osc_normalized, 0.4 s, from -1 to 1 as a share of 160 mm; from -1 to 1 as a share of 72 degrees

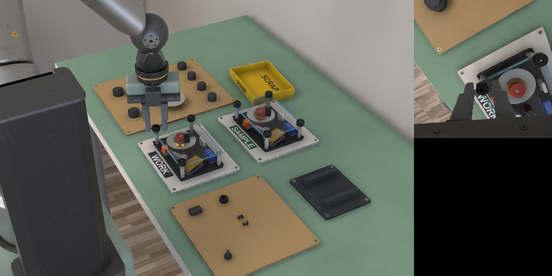R 268 -309 862, 0 0 -100, -40 -92 0, 25. Base. Camera -770 94 1657, 71 -36 -60, -46 -89 -2

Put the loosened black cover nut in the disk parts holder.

[0.005, 0.002, 0.004, -0.001, 0.001, -0.455, 0.55, 0.000, 0.000, 0.000]
